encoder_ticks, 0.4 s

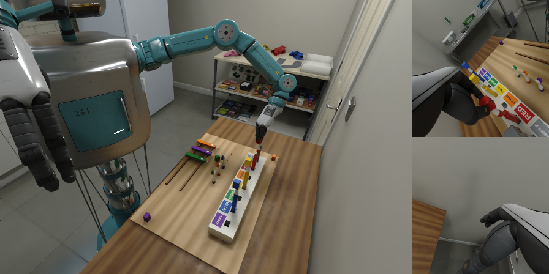R joints 105 12 -53 67 54 -107 42, 564 -100 554, 0 0 -100, 100 0 0, 96, tips 15 -12 123, 21 106 124, 4 106 125. L joints -53 128 -3 62 11 67 59, 430 506 225, 2 -1 -100, -34 94 -1, 3, tips 13 -34 123, 16 -60 125, 6 -45 62. Torso joints 443. Base. Camera 840 -67 732, -64 47 -61, 58 82 3
3248,2180,1446,2806,2667,834,2523,96,15,-12,123,21,106,124,4,106,125,1440,3499,2019,2751,2174,2812,2724,3,13,-34,123,16,-60,125,6,-45,62,443,0,0,2048

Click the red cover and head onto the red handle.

3248,2180,1446,2806,2667,834,2523,96,15,-12,123,21,106,124,4,106,125,1478,3475,1995,2797,2196,2757,2767,0,20,-68,106,24,-23,105,6,-45,62,443,0,0,2048
